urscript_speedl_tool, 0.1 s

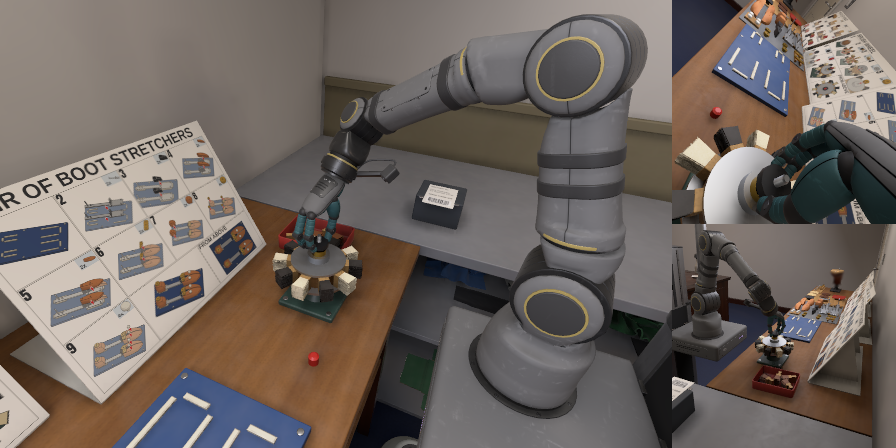R -9 357 514, 2 100 0, -73 2 -68, 26, tips 12 20 104, 20 58 105, 5 58 105. Base. Camera 486, 3 53 85, 100 -6 0

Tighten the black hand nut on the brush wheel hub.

speedl(in_tool([0.000, 0.000, 0.000, 0.02, 0.07, 1.88]), a=5)
rq_move(220)
set_thumb([0.000, 0.000, 0.000])
set_index([0.000, 0.000, 0.000])
set_middle([0.000, 0.000, 0.000])
set_base([0.000, 0.000, 0.00])
